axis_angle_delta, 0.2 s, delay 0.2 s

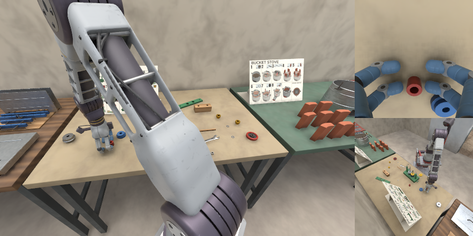R 835 -77 1, 0 0 -100, 80 -60 0, 35, tips 19 -26 131, 18 25 130, -18 24 130, -18 -25 130. Head -56 37. Camera 283 118 530, 45 -66 -60, -82 -57 0

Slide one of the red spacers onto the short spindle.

position: 0.0 0.0 0.0; gripper: 1.8; thumb: 0.0 1.1 0.0; index: 0.0 -0.6 0.0; middle: 0.0 -0.6 0.0; ring: 0.0 0.6 0.0
head: 0.1 0.0
